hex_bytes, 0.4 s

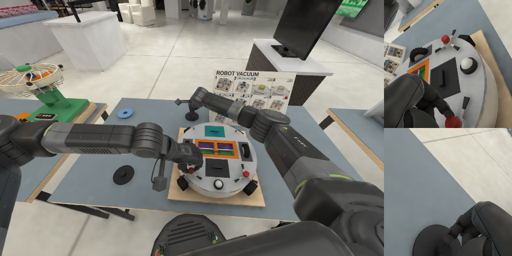R 3 539 595, 0 100 0, -21 0 98, 8, tips 15 32 124, 15 64 125, 6 45 62, -10 43 56, -22 42 51. L 2 450 198, 2 100 2, -98 2 -21, 5, tips 16 -32 123, 16 -59 125, 7 -45 63, -10 -43 56, -22 -41 51. Base. Head -11 46. Camera 1380, 1 75 67, 100 -1 0

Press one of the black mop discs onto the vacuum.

7FD804804800800800FFF8008008008008008008008008008008008008008008008067FE7C0800800800FFF800800800800800800800800800800800800800800800800800800800800
